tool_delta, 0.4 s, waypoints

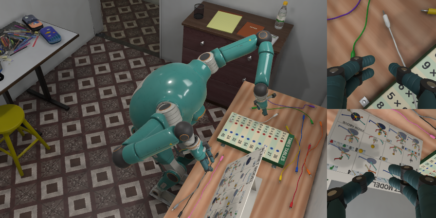R 194 1113 758, 50 87 -4, -1 5 100, 22, tips 0 -20 145, 12 19 147, -12 19 147. L 576 1346 1294, 29 92 27, 24 20 -95, 22, tips 0 20 145, 12 -18 147, -12 -19 146. Base. Camera 2193, 0 72 69, 100 0 0

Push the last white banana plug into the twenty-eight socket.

R499500500500500500500t500500500i500500500m500500500 L564517544534553507501t500500500i500500500m500500500
